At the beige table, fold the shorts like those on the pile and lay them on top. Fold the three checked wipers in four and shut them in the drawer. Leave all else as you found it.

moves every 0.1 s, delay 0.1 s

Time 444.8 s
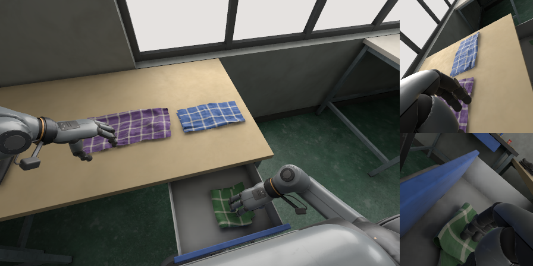C553 R542674298491600497403491477048t517521626i527581627m506591625r483594621e604597233 L424611325504600504428505431059t517491624i527415625m506415625r484415621e372532228 E486552

R501504499t500490498i500500498m500491500r501488500
Rt500480498i501507499m500498500r500495500
Rt500470498i501513499m500505500r500503500
Rt500472497
Rt500478497
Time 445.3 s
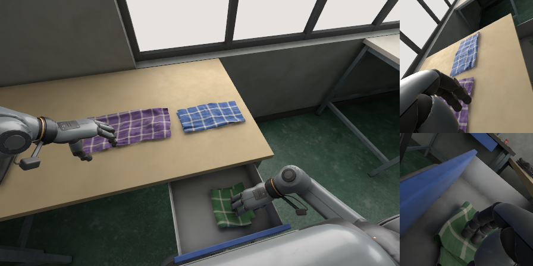C553 R542674298490599498403489478061t517510623i527587625m506587625r484587621e604598232 L424611325504600504428505431059t517491624i527415625m506415625r484415621e372532228 E486552

R502502499t500487497m500502500
R499496499t500495499
R496489498500500500500t500505501i500496500m500497500r500498500
R491490497501499495500t500513503i499495500m500495500r500496500e499503511
R486495497503498489500t500515503i499494500m500493500r501493500
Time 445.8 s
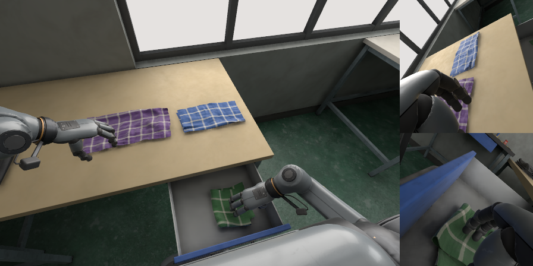C553 R541672297490599497403489478084t517490621i528591625m506591625r483591621e604597232 L424611325504600503428505431059t517491624i527415625m506415625r484415621e372532227 E486552

R483497497504498487500t500517502i499494500r500495500
R483498497504498486500t500513500i499492500m500493500r501494500
R483498497503497486500t500510500i499495500r500495500
R484499497503497487500t500503500i500495500m500495500r500495500
R490503498502499492500t499503500i500496500m500495500r500495500
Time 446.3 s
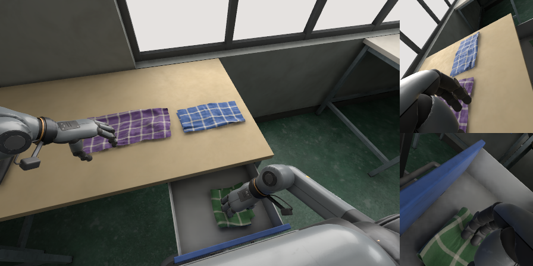C553 R534670296513599503404514474052t517512624i527580625m506581625r484582621e605597238 L424611325504600504428505431059t517491624i527415625m506415625r484415621e372532227 E486552

R497507498501500498500t499503500r500496500
R501510498t500504500r500497500
R502510499t500502500i500498500
R505506501t501506499i500495499m500497499
R509503502t500501500i500499500m500499500r500497500
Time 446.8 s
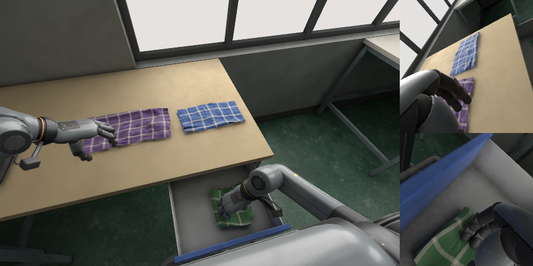C553 R532673296520598505406521474043t517516624i526576625m506576625r485577621e604599241 L424611325504600504428505431059t517491624i527415625m506415625r484415621e372532227 E486552

R512502503500499500500i500502500m500501500r500500499
R512501503i500503501
R513502503i500502501r500501500
R513502503
R512503503i500501500
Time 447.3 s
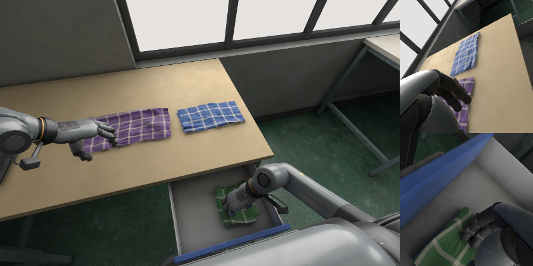C553 R537674298519598505406520473042t517518624i526576625m506576624r485576621e605597241 L424611325504600504428505431059t517491624i527415625m506415625r484415621e372532227 E486552

R512503503500499499500
hold
hold
hold
hold
R502496500500500501500r500501500
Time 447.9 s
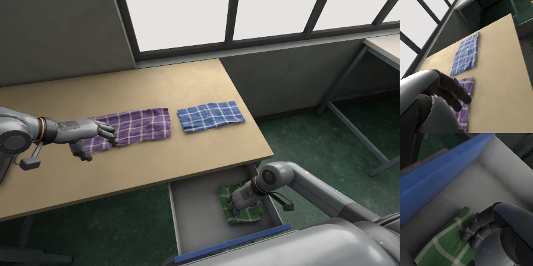C553 R541674300520598505406520472042t517517624i526577625m506576624r485576621e607596241 L424611325504600504428505431059t517491624i527415625m506415625r484415621e372532228 E486552

R503489500t500499500m500501500
R502485499500500502500
R500483499500501503500t500497500i500502500m500502500r500502500
R498475500499501504500t500498500
R496466502498502506500t500498500i500502500m500502500r500502500
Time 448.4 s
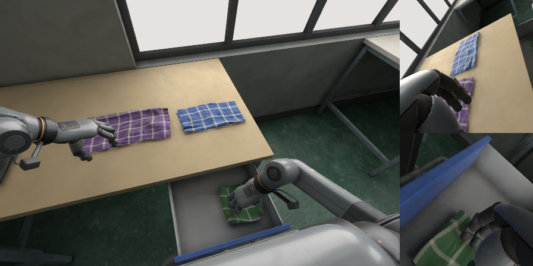C553 R541666300516599505405516472046t517516624i526578625m506578624r485578621e609593240 L424611325504600504428505431059t517491624i527415625m506415625r484415621e372532227 E486552

R495462502498502507500t500498500i500502500m500502500r500502500
R495462502498502508500t500498500i500502500m500502500r500503500e499501506
R495462502498502508500t500497500i500503500m500503500r500503500e498503507
R495463504498503507500i500502500
R497466513498502504500t500498500i500502500m500502500r500502500
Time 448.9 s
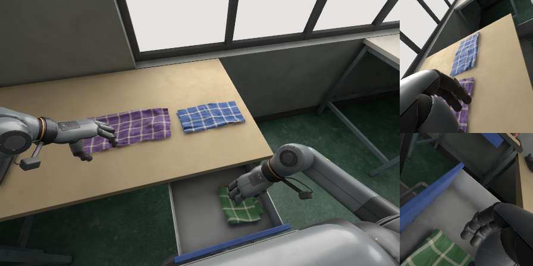C553 R537646301503600501403503475052t517513624i527581625m506581624r484581621e611590239 L424611325504600504428505431059t517491624i527415625m506415625r484415621e372532228 E486552

R497468524t500498500i500502500m500502500r500502500
R497470530
R497470530t500498500
R497470528i500501500m500501500r500501500
R497472526
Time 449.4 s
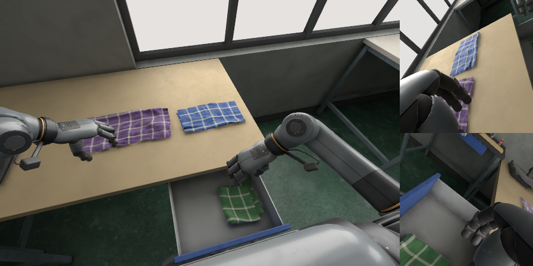C553 R536630313500600500403500477056t517511624i527583625m506583624r484583621e611591251 L424611325504600503428505431059t517491624i527415625m506415625r484415621e372532227 E486552

R499483516
R500495505
R501501499
hold
hold
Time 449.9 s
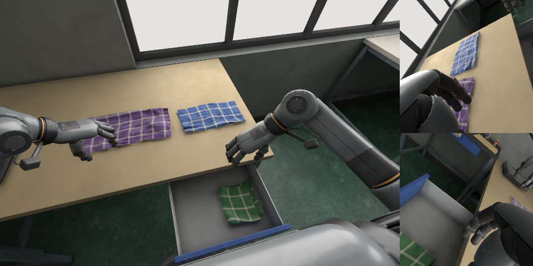C553 R535622321500600499403500477058t516510624i527584625m506584624r484584621e610590261 L424611325504600504428505431059t517491624i527415625m506415625r484415621e372532227 E486552

hold
hold
R501502498
hold
hold
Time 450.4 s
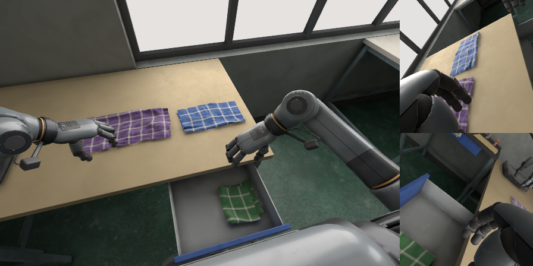C553 R535622321500600500403500477058t516510624i527584625m506584624r484584621e610590260 L424611325504600504428505431059t517491624i527415625m506415625r484415621e372532227 E486552

hold
L500500500
L498500503501501501500
L495499510502502503500
L492498519503504505500
R500501499 L490496528504505506500
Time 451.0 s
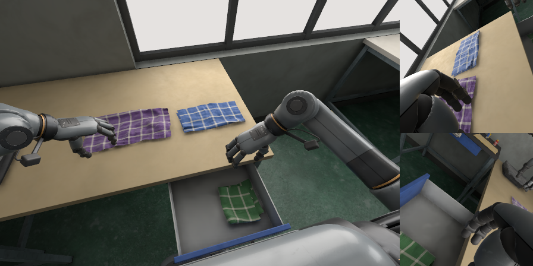C553 R535622321500600500403500477058t516510624i527584625m506584624r484584621e610590260 L422611329501600505426504433059t517491624i527415625m506415625r484415621e372533229 E486552

L488495536505506507500e502520535
L487493541505507509500e504525539
L487492545505507509500e508525545
L488490547505507508500e511526546
Re494505510 L489491547505508508500e516528548
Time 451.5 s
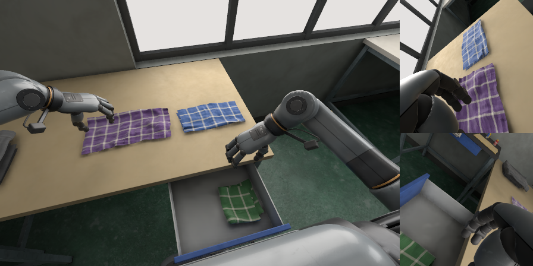C553 R535622321500600500403500477058t516510624i527584625m506584624r484584621e610590260 L415607351488598514418499443059t517491624i527415625m506415625r484415621e373540243 E486552

L490494544504507507500e520529548
L493498540502507505500e524530546
L496503533500507503500e529531547
L499510526498507501500e532530543
L502516519496507499500e536527541
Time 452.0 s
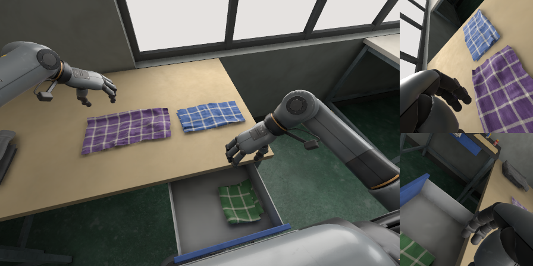C553 R535622321500600500403500477058t516510624i527584625m506584624r484584621e610591260 L411606374483597518411493456059t517491624i527415625m506415625r484415621e384556266 E486552

L506522511494507497500e538525538
L511526503493507496500e538522533
L515529497493507495500e538520529
L517528493493507494500e538516527
L517527489493507494500e536512525
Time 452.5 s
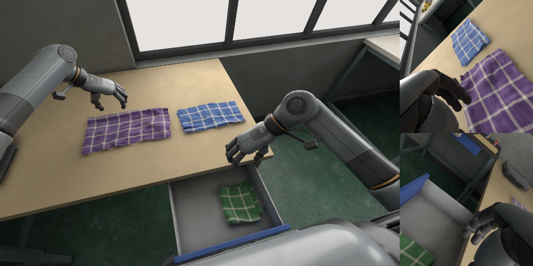C553 R535622321500600500403500477058t516510624i527584625m506584624r484584621e610591260 L416619377492599509405495468059t517491624i527415625m506415625r484415621e395566276 E486552

L516523488494506495500e531507521
L514518489496504496500e526503518
L510511491497503497500e524499516
L505505493e520497515
hold
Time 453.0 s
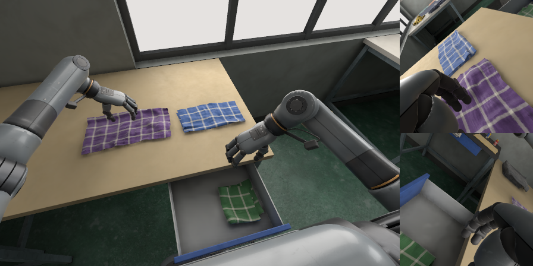C553 R535622321500600500403500477058t516510624i527584625m506584624r484584621e610590260 L423628374500600500403500477059t517491624i527415625m506415625r484415621e404573280 E486552

hold
L501499496
hold
R497499506
R490496522
R484495535t500499500r500501500
R482496540
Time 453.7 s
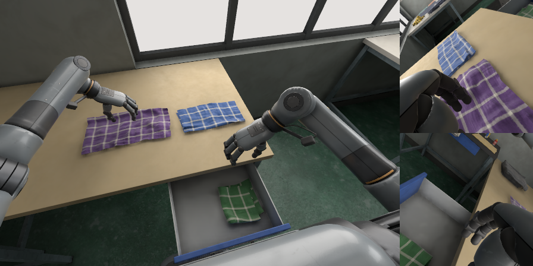C553 R532621328500600500403500477058t517510624i527584625m506584624r484584621e606591270 L423629374500600500403500477059t517491624i527415625m506415625r484415621e404573280 E486552

R482497540501500501500i500501500m500501500
R483498539
R484499538501500500500e468500542
R485500538e466498540
R485501538e466495538
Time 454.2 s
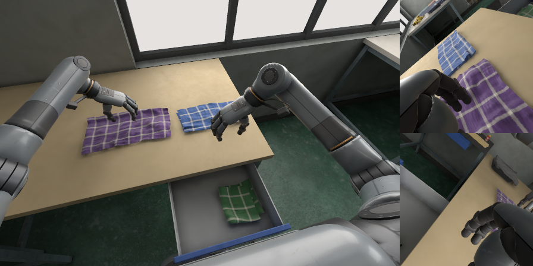C553 R522619350500600499403500476059t516509624i527585625m506585624r484585621e593591290 L423629373500600500403500477059t517491624i527415625m506415625r484415621e404573280 E486552

R486502538e466493536
R487504538
R488507538
R489510538
R490513538
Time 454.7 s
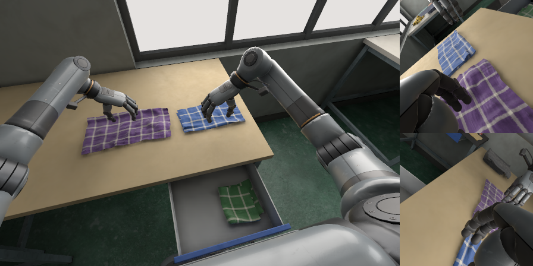C553 R516621369500600499403500476059t516509624i527585625m506585624r484585621e582588302 L423629373500600500403500477059t517491624i527415625m506415625r484415621e404573280 E486552

R491515536
R492515534
R494513528
R497508513
R500503501
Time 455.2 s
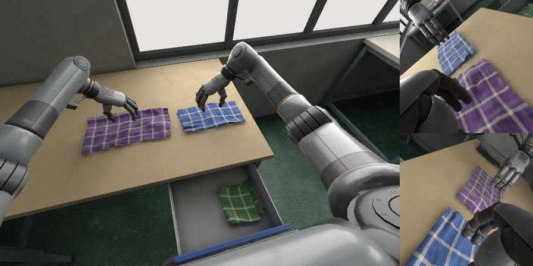C553 R511628389500600499403499476059t516509624i527585625m506585624r484585621e564578315 L423629373500600500403500477059t517491624i527415625m506415625r484415621e404573280 E486552

hold
hold
hold
hold
R500499497
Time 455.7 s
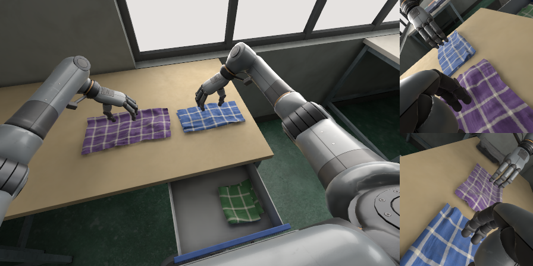C553 R510629390500600500403500476059t516509624i527585625m506585624r484585621e562578316 L423629373500600500403500477059t517491624i527415625m506415625r484415621e404573280 E486552

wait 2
R501499496
hold
Lt500501500m500499500
R500504496 L504504496
R500511496 L507511498500499500500r500499500
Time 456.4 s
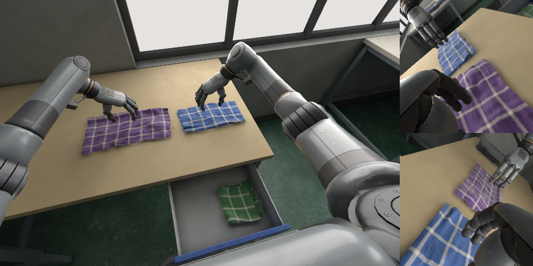C553 R510629390500600500403500476059t516509624i527585625m506585624r484585621e563578316 L423629373500600500403500477060t517491624i527415625m506415625r484415621e404573280 E486552

R500515495500499500500 L508515498
R501515495 L508514498500499500500t500501500i500499500m500499500
R500514495 L507513497
R500512495 L505512496501498500500
R501511495501499500500 L504510495
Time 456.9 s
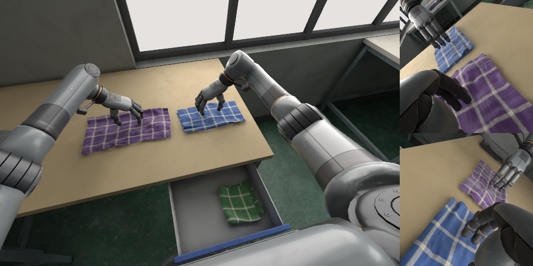C553 R510637390500600499403499475059t516509624i527585625m506585624r484585621e560579315 L426637375500600499403500475062t516492624i527414625m506414625r484414621e409575282 E486552

R501510494 L503510494
R501509494500500500500 L503508494500500500500
R501508495 L502507493
R501504495 L502504494
hold
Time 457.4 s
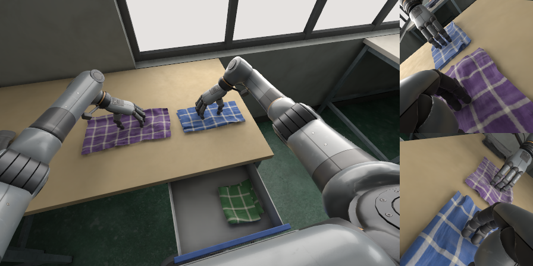C553 R510642390500600499403500474059t516509624i527585625m506585624r484585621e557579316 L427642375501600499403500474062t516492624i527414625m506414624r484414621e411576283 E486552

hold
hold
R500500494
R500501494 L501501493i500500499
hold
hold
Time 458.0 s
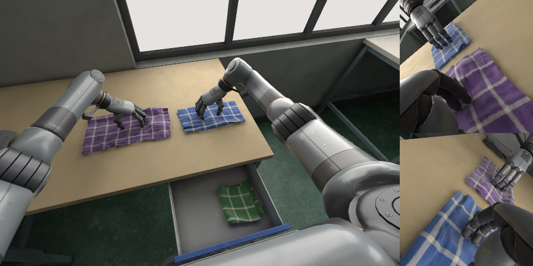C553 R510643390500600500403500474059t516509624i527585625m506585624r484585621e557579316 L427642375501600500403501475062t516492624i527414624m506414624r484414621e412576283 E486552

hold
R501500494
R501501494 Li500500501
Rt501499500 L501501493m500499501
R501501494m500501501
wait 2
Rt500502500i500499500m500499500r500496500 Lt500499500i500499500m500500501r500504500
Rt500508500i500496500m500498500r501494500 Lt501492500i500503500m500502500r500505500
Rt500514499i499492500m500496500 Lt501485499i500507499m500504499
Rt501515499i499492500m500495500r500497500 Lt501482498i499510499m500506499r500503500
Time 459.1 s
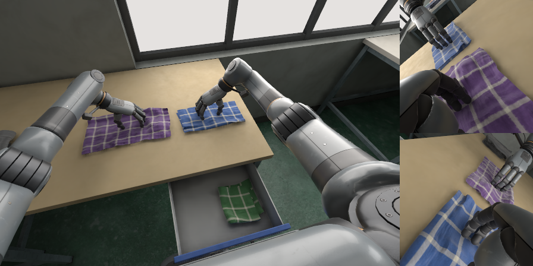C553 R510643390499600500403499474058t517510624i527584625m506584624r484581621e556579316 L427642375501600500403501475059t517491624i527415625m506415625r484417621e412576284 E486552

Rt501516498i499490499m500493499r500496500 Lt501482497i499512499m500508499r500505500
Rt501509499m500493499r501494500 Lt500490499m500508500r501507500
Rt500503500 Lt500497500i500505500m500505500r500505500
Rt499495500i500501500m500499500r500499500 Lt500506501i500499500m500500501r500501500
Rt499490501i500505501m500503501r500504500 Lt499513502i500495501m500497501r500497500
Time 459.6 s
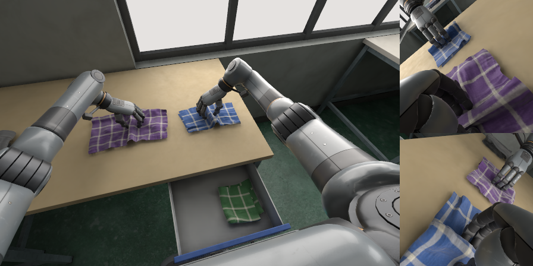C553 R510643390499600499403499474030t518527622i526572624m506575623r485574621e556579316 L427642375501600500403501475029t518471622i526427624m506425624r485425621e412576284 E486552

Rt499489501i501506501 Lt499513502i500495501m500496501r500496500
Rt500490501m500503501 Lt499511501i500495501
Rt500493501i500504501m500502501 Lt500508500i500495500
Rt500495500i500504500r500501500 Lt500506500m500498501r500499500
Rt500496500
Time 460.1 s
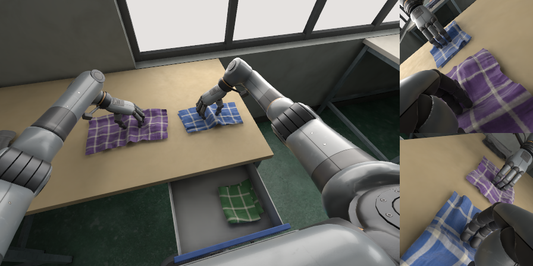C553 R510643390499600500403499474046t517515623i526577625m506578624r485578621e556579316 L427642375501600500403501474047t517486624i526422625m506422624r485422621e412576284 E486552

Rt500503500i500498500m500499500r500495500 Lt500496500i500501500m500499500r500505500
Rt500510500i499494500m500498500r501493500 Lt501489499i500505500m500502500r501506500
Rt501517498i499490499m500496499 Lt501482497i499509499m500504499
Rt501519497i499489498m500495499 Lt501480496i499511498m500505499
Rt501516496i499490498m500494499r500497500 Lt501482496i499511498m500506499r500503500
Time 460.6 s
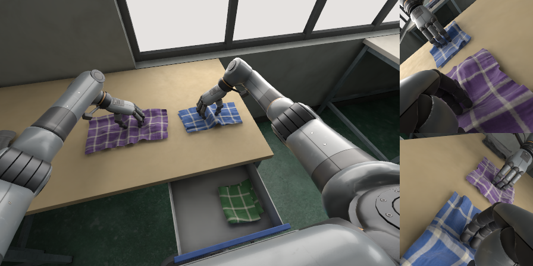C553 R510643390499600500403499474037t517521623i526574625m506576624r485572621e556579316 L427642375501600500403501475038t517478623i526425624m506423624r485426621e412576284 E486552

Rt500507499m500495500r500496500 Lt501492499m500505500r500504500
Rt500501500i500497500m500496500r500495500 L501500492t500497500m500505500r500505500
Rt500497502i500500501r500495500 Lt500502502i500501501r500505500
Rt500498501i500500501m500498501 Li500501501r500504500
Rt500498501r500497500 Lt500502501m500502501r500504500
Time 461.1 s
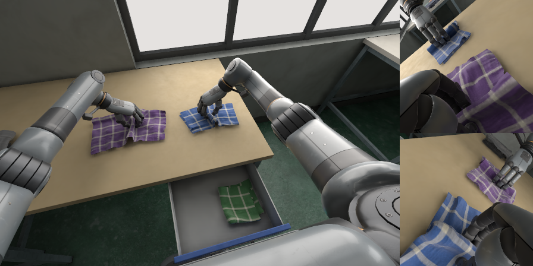C553 R510643390499600500403499474016t518534621i525564623m506569623r486566621e556579316 L427642375501600500403501474015t518464621i525435623m506431623r486432621e412576283 E486552

Rt500503500i500497500m500497500r500497500 Lt500498500i500503500m500503501r500504500
Lm500503500
Rt501508498i500495499m500496499r500498500 Lt501492498i500506499m500505499r500502500
Rt501508498i500495499m500496500r500498500 Lt501491498i500506499m500505499r500502500
Rt501512496i499492498m500494499r500498500 Lt501487495i499508498m500506499r500502500
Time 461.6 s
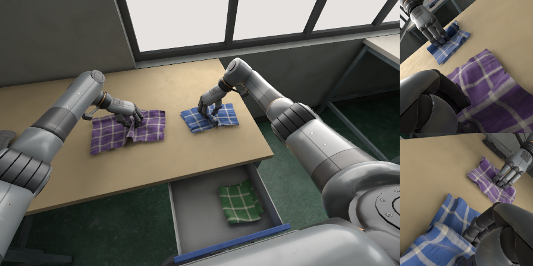C553 R510643390500600500403499474010t518537621i525561623m506565623r486562621e556579316 L427642375501600500403500474010t518463621i525438623m506435623r486437621e412576283 E486552

Rr500497500 Lt501489496i499507498m500505499r500503500
Rt501513495i499491497m500495499r500497500 Lt501486495i499510497m500506499r500503500
Lr500503500
Rt502516493i499489496m500494498r500498500 Lt501486494i499512496m500506498
Rt502517493i499488496m500494498r500498500 Lt501485493i499514495m500507497r500503500
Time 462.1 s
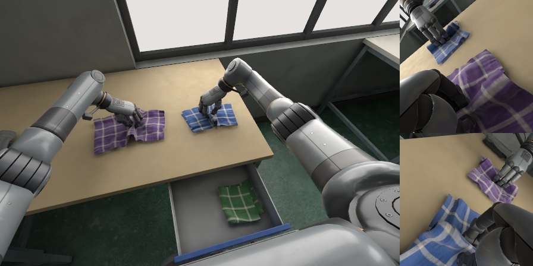C553 R510643390500600500403499474001t518541620i525558623m506560623r486558621e556579316 L427642375501600500403500474000t518457620i525440624m506440624r486441621e412576283 E486552

Lt501484493m500507498
Rt502518492i499487495m500494498r500498500
Rt502519492i499486495
Rm500494498 Lt502483493i499515495r500502500
Rr500499500 Lm500507497
Rt502520491i499485495m500493498r500499500
Rr500498500 Lt501482492i499516494
Ri499485494m500493497 Lm500507497
Rt503521490i499485493m500493497 Lr500501500
Rt503522490r500499500 Lm500508497
Ri499485494
Li499517494
hold
Ri499484494
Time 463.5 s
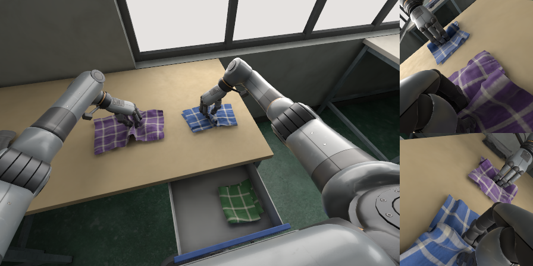C553 R510643390500600500403499474000t518541621i524558624m506558624r487553621e556579317 L427642375501600500403500474000t519457621i525440625m506442624r487445621e411576284 E486552

R501500494 L501501494r500501499
R501497494m500492497 L501498494t502481491
R501494494r500499500 L501495493r500501500
R501492494 L501492493
R501491493i499484493 L501489493i499517493m500508497
R501492492 L502487492
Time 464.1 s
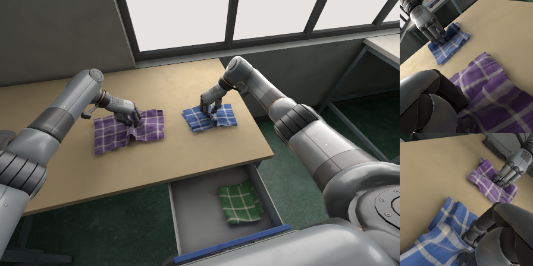C553 R510641389500600499403500474000t517541622i524557625m506557624r487552621e558579315 L427640374500600499403500474000t518457621i525440625m506442624r487446621e410577282 E486552

R502492492 L502487491r500501500
R502492492 L502486491t502480491
R501494492 L501489493
R501497494 L502494495
Li499518493
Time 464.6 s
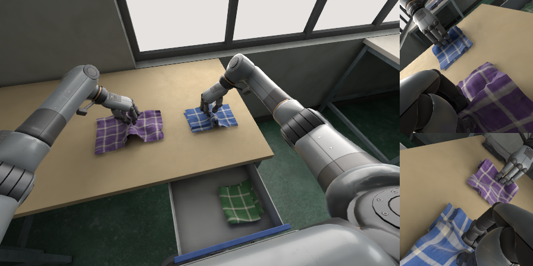C553 R511638388500600500403500474000t517541622i524557624m506557624r487552621e563581314 L427634373500600500403500474000t518457621i525440625m506442625r487447621e405577279 E486552

Lm500508496
L500500496
hold
R500498496 L501498496
R500494496e484488506 L501495496r500501500e511487512
R501488496e484481506 L500489497e511480512
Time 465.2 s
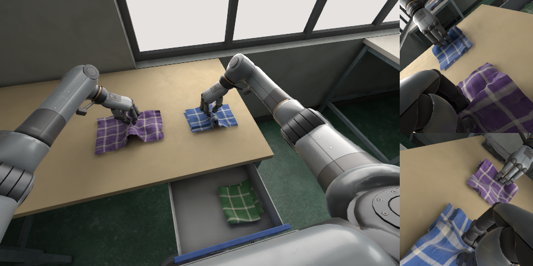C553 R511638387500600500403500474000t517541622i524557624m506557624r487552621e563581314 L428634372500600499403500474000t518457621i525440625m506442624r487447621e405577278 E486552

R501482496e484475507 L500481497e512476512
R501476496e486472507 L501476496e512475511
R500476496e486471507 L501476496e512474511
R501479497e486471507 L501478497e513475512
R501482497e485472507 L501481497e514476512
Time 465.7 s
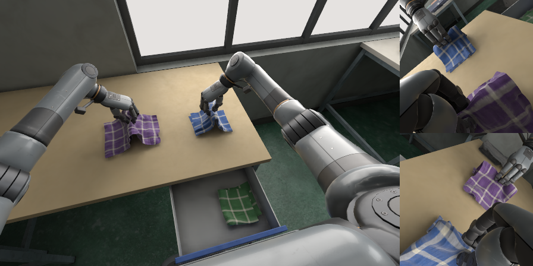C553 R511636387500600500403500474000t517541622i524557624m506557624r487552621e563582313 L427632372500600499403500474000t518457621i525440625m506442624r487448621e404576278 E486552

R501481497e485472507 L501481497e514476512
R501481496e484472507 L501481496e514475512
R501480496e484471507 L501480496e514474513
R500480496e484470508 L500480496e514474513
R500481497e484471508 L500481497e514474513
